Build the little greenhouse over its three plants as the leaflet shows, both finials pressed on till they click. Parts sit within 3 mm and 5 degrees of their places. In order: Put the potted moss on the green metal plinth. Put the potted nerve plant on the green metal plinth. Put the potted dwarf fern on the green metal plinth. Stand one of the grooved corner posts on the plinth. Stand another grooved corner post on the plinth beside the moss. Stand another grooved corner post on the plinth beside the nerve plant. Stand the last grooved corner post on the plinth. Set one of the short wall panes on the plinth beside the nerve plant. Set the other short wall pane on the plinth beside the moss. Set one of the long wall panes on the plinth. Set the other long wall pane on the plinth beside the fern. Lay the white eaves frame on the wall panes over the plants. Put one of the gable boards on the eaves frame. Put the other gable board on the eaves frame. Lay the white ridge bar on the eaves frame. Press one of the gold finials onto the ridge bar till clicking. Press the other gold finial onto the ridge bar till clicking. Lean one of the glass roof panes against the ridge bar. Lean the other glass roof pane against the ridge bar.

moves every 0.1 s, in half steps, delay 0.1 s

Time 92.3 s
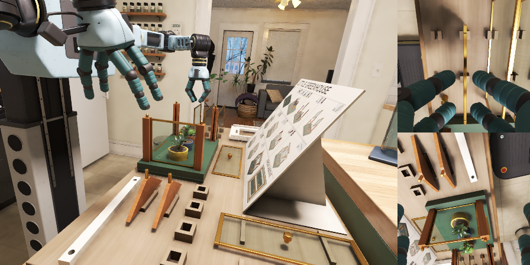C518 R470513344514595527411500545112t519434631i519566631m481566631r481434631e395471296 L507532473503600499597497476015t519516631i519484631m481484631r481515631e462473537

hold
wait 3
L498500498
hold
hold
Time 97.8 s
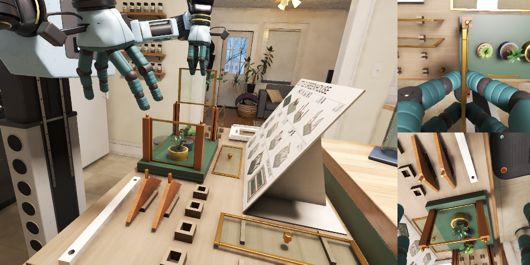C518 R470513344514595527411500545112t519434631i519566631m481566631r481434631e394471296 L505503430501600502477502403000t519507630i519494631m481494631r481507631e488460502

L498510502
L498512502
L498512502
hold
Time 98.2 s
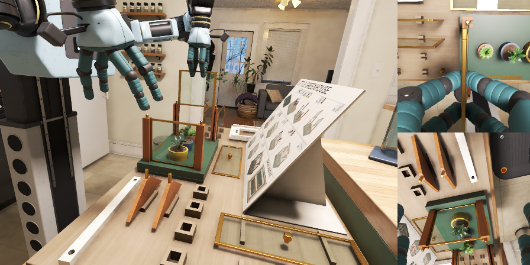C518 R470513344514595527411500545112t519434631i519566631m481566631r481434631e394471296 L505504429501600502477502403000t519507630i519494631m481494631r481507631e488460502

hold
hold
hold
L498522500
L498548500502498500500t500479488i500535472m500535472
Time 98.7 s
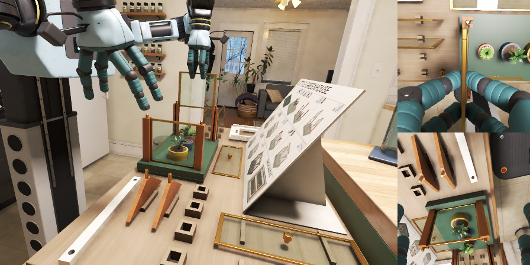C518 R470513344514595527411500545112t519434631i519566631m481566631r481434631e394471296 L505505429501600502477502403000t519507630i519494631m481494631r481507631e488461503

L498578498
L498598498504500501500
L498608498e507538494
L498606498
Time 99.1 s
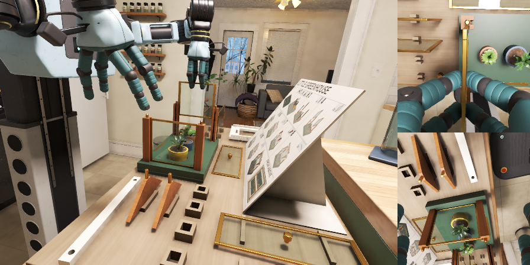C518 R470513344514595527411500545112t519434631i519566631m481566631r481434631e394471296 L505518429500600504478504403000t519507630i519494631m481494631r481507631e490467502

L496588501502500500500
L496566501t500484492i500528481m500528481r500472482
L498538500t500494498i500510495m500511495r500490495
L498518500t500501500i500499500m500499500r500501500
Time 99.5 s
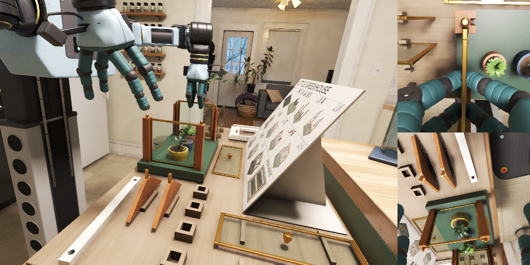C518 R470513344514595527411500545112t519434631i519566631m481566631r481434631e394471296 L505532429500600505478505403000t519507630i519494631m481493631r481507631e490471501

Lt500503500i500497500m500497500r500503500
Lt500505500i500496500m500495500r500505500
Lt500506500i500493499m500493499r500506499
L498500502m500495500r500505500
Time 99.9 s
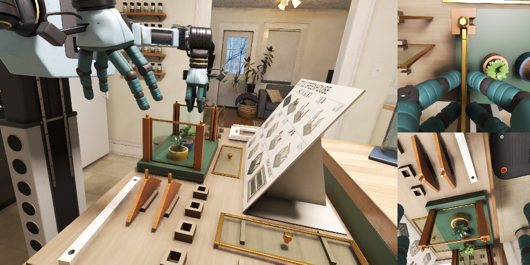C518 R470513344514595527411500545112t519434631i519566631m481566631r481434631e394471296 L505533428500600505478505403006t519512631i519490631m481489631r481511631e490472501

Lt500502500i500497500r500502500
L498496502
L498478500
L498456502500498500500t500501500i500499500m500499500r500501500
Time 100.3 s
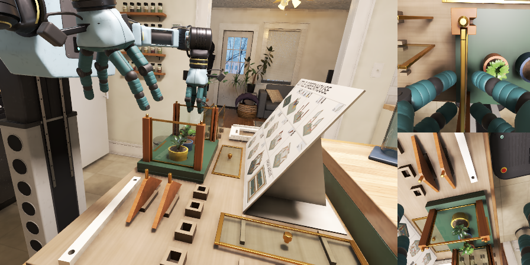C518 R470513344514595527411500545112t519434631i519566631m481566631r481434631e394471296 L505533429500600505478505403013t519515631i519485631m481485631r481514631e490471501

L502440508500482500500
L506436521498462500500
L517444550496434499500
L525458579496410499500
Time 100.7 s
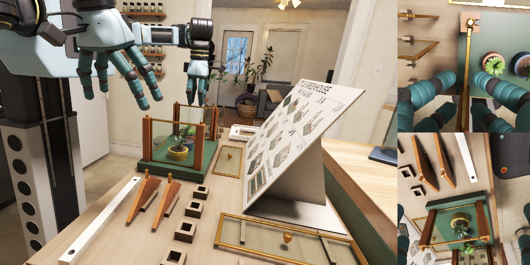C518 R470513344514595528411500545112t519434631i519566631m481566631r481434631e394471296 L506524430500600504489504401015t519516631i519485631m481485631r481515631e489468504

L534480603496394499500
L537500617496386499500e451502588
L538520621495384497500e445508587
L538532621497384496500
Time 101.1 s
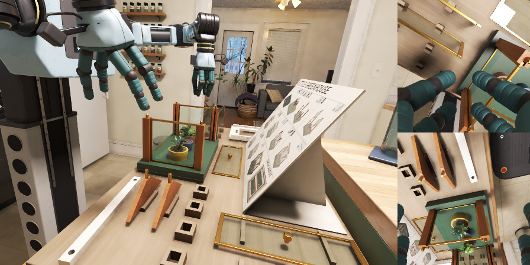C518 R470513344514595528411500545112t519434631i519566631m481566631r481434631e394471296 L511521446499600501546501411015t519516631i519484631m481485631r481515631e482468518

L536544615497388496500
L533548608499394496500
L527546588499412496500
L518538566501432496500
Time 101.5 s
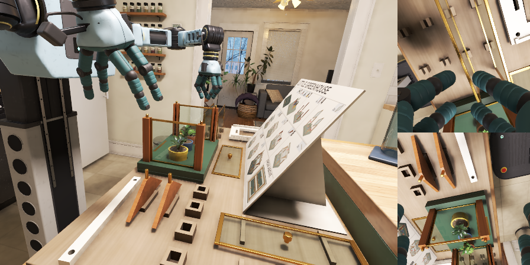C518 R470513344514595528411500545112t519434631i519566631m481566631r481434631e394472296 L517527462501600499586499448015t519516631i519484631m481485631r481515631e475471527

L510524537502458498500
L504512518
hold
hold
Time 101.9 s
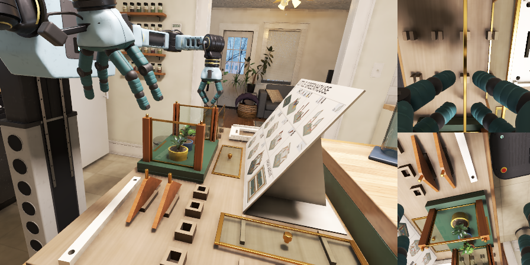C518 R470513344514595527411500545112t519434631i519566631m481566631r481434631e395472296 L520532470502600499597498477015t519516631i519484631m481485631r481515631e471473531

hold
L500518500
L502538500501502504500
L502550500
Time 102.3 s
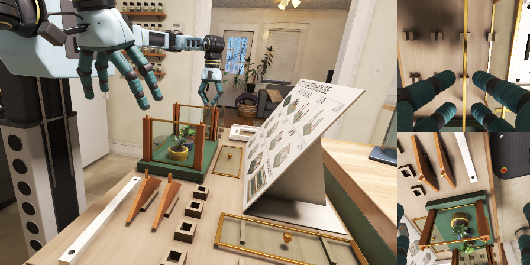C518 R470513344514595527411500545112t519434631i519566631m481566631r481434631e395472296 L520535470502600500597498477015t519516631i519484631m481485631r481515631e472473530

L500546500t500496501i500505500m500505500r500495500
L498530500
L498514500t500496500i500505500m500505500
Lt500494500i500505500m500506500r500495500
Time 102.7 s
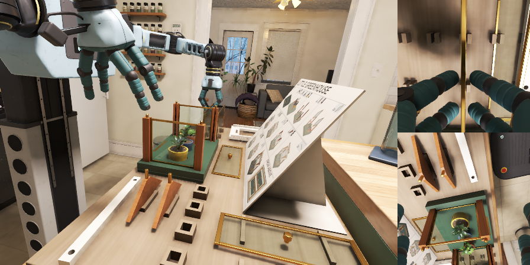C518 R470513344514595527411500545112t519434631i519566631m481566631r481434631e395472296 L520541470500600500597500476007t519512631i519489631m481489631r481511631e472475529

Lt500494500i500505500m500505500r500495500
Lt500495500i500505500m500506500r500495500
Lt500495498i500506498m500507497r500494498
Lt500486492i500521488m500522487r500480488
Lt500478486i500532477m500533476r500468478
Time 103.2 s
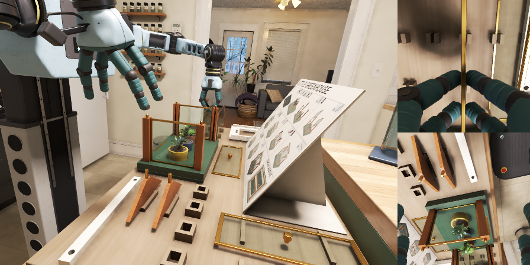C518 R470513344514595527411500545112t519434631i519566631m481566631r481434631e395472296 L520541470500600500597500476000t519508632i519492632m481492632r481508631e472475529

Lt500476484i500535473m500536472r500465474
L498494500t500477485i500534474m500535473r500466475
L498472500
L498446498
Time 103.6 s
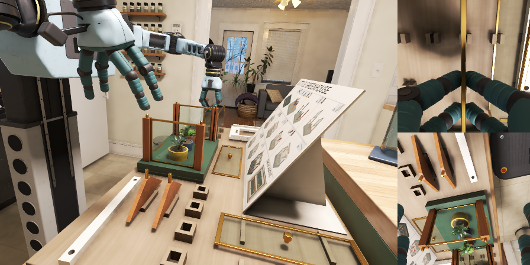C518 R470513344514595527411500545112t519434631i519566631m481566631r481434631e395472296 L520541470500600500597500476000t519506630i519493631m481493631r481507631e472475529

L497416496e498470500
L498394488
L500372471
L500358449500500502500
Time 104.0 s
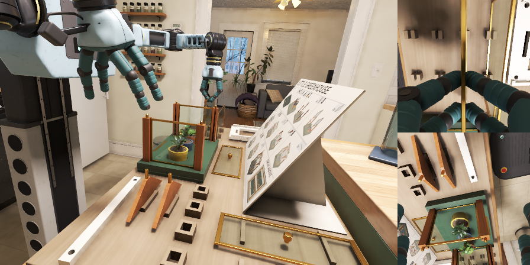C518 R470513344514595527411500545112t519434631i519566631m481566631r481434631e395472296 L520525469501600500597499477000t519506630i519493630m481494631r481507631e473470529

L498354423
L494360403501500504500
L490380384
L487402368
